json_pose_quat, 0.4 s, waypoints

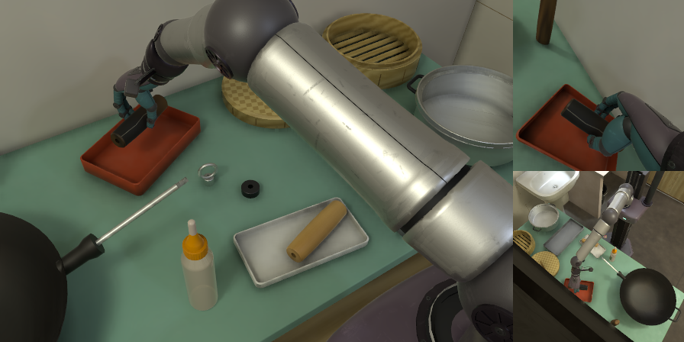R 779 117 955, 0 0 -100, 86 50 0, 34, tips 15 21 124, 23 70 125, 6 70 126, -10 42 56, -22 41 51. Base. Camera 13 307 1620, 57 -36 -74, -52 -85 1
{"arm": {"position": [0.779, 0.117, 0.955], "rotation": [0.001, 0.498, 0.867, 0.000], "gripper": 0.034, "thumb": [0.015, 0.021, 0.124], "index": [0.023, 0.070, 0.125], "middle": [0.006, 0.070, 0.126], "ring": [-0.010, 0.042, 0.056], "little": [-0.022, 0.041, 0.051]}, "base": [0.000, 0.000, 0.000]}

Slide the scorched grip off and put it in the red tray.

{"arm": {"position": [0.786, 0.120, 0.914], "rotation": [0.001, 0.501, 0.865, 0.000], "gripper": 0.020, "thumb": [0.016, 0.038, 0.120], "index": [0.023, 0.062, 0.123], "middle": [0.005, 0.061, 0.122], "ring": [-0.011, 0.042, 0.057], "little": [-0.022, 0.042, 0.051]}}
